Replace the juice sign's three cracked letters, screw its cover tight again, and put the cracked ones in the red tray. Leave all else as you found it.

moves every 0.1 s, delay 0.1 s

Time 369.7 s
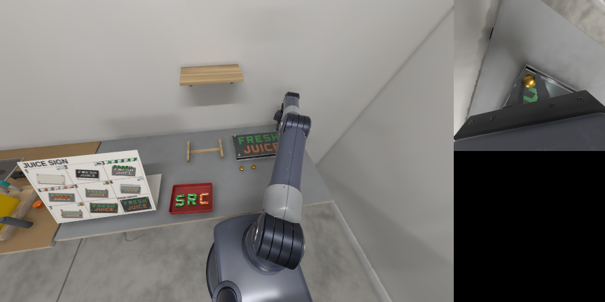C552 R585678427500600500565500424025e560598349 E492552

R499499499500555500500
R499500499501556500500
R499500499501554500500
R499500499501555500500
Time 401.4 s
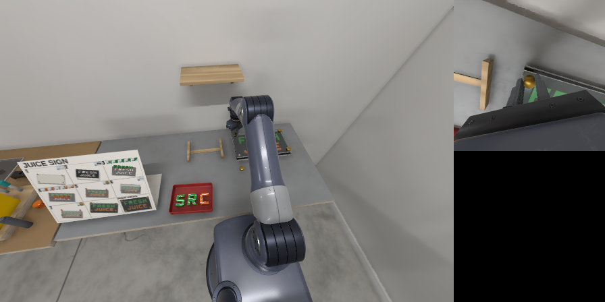C552 R510674415500600500587500550026e520573342 E492552

hold
hold
R500500498500496499500
R500500498500477499500
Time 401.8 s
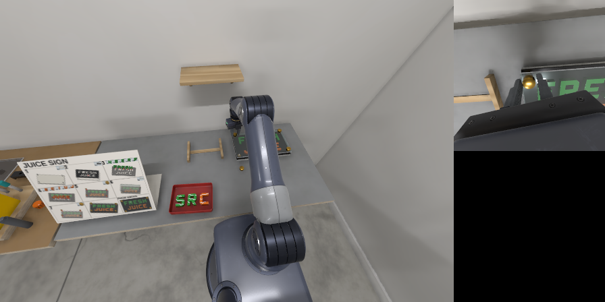C552 R510674415500600500594500533032e520573342 E492552

R500499499500456500500
R501499499500446500500
R501499499500445500500
R500499499500445500500
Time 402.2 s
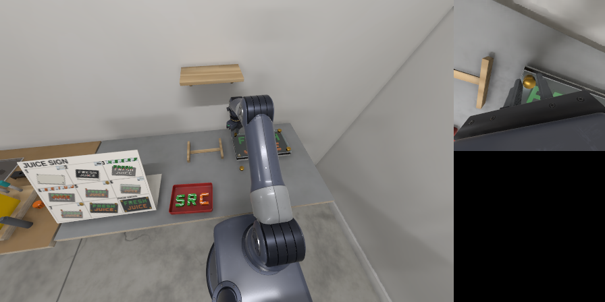C552 R510674415500600500555499584032e520573342 E492552

R500499499500445500500
R501499499499445499500
R501499499500445499500
R500500499500445500500
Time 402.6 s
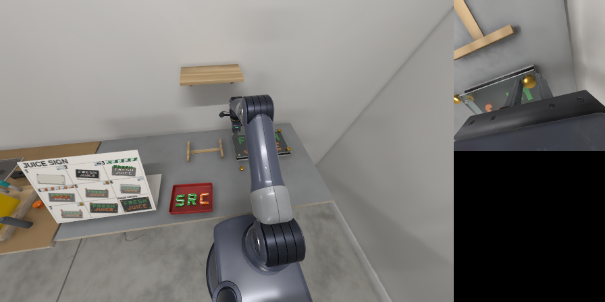C552 R510674415501600500474500597032e519573342 E492552

R500499499499445500500
R501499500499445500500
R501499499500445500500
R501499499500445500500
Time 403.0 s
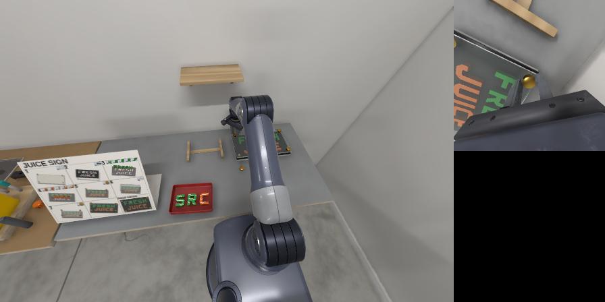C552 R510674415500600500411500545032e520573342 E492552

R500499499500445500500
R500500499500445500500
R500499499500445499500
R501499499500445499500
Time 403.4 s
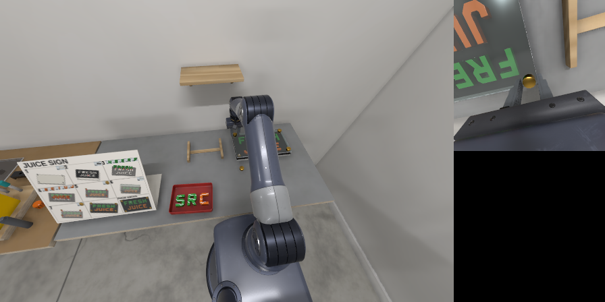C552 R510674415500600500407500464032e519573342 E492552

R501499499500446500500
R501499499500445500500
R500499499500444500500
R500500499500445499500
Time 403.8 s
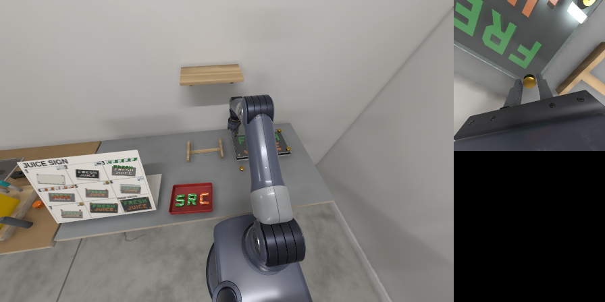C552 R510674415500600500464500407032e520573342 E492552

R501500499500445499500
R501499499499445500500
R501499500499445500500
R500499500500445500500
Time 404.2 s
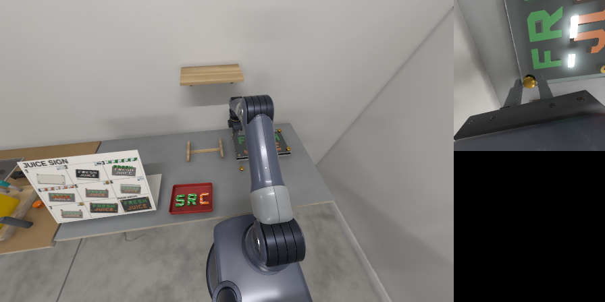C552 R510674415500600500545500411032e520573342 E492552

R500499499500445500500
R500499499500445500500
R500499499500449500500
R501499499501469500500
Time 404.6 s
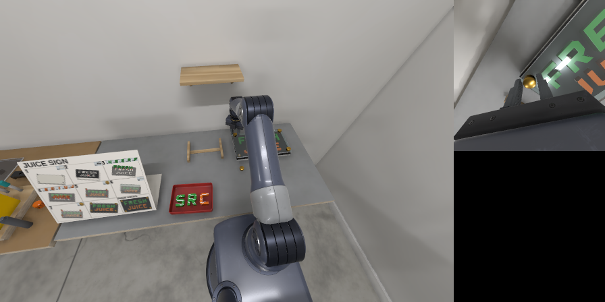C552 R510674415500600500596500473032e519573342 E492552

R501499499501488500500
R501499499500498500500
R500499499500500500486
hold
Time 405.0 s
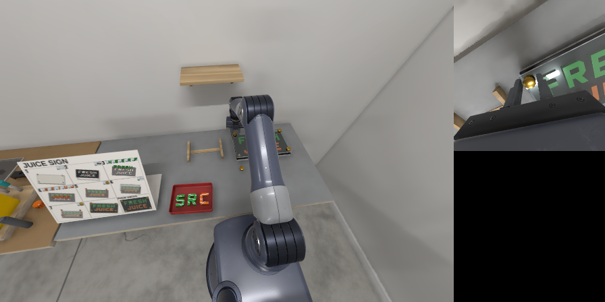C552 R510674415500600500600500492032e519573342 E492552

hold
hold
hold
hold
R500499499500524500490
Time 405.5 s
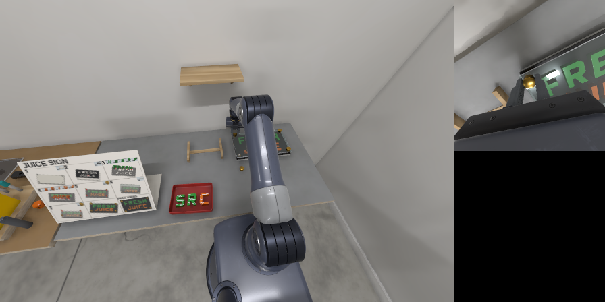C552 R512678418500600500600500492024e522577345 E492552

R500499499500547501500
R500499499500554501500
R500499499500555501500
R500499499501555501500
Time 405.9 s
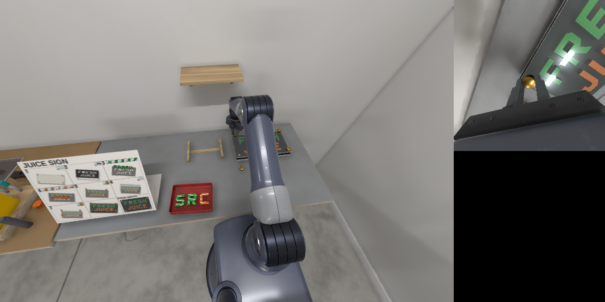C552 R512678417501600500566499425024e522577345 E492552

R500499500501555501500
R500499500501555501500
R500499500501555501500
R500499500501555501500
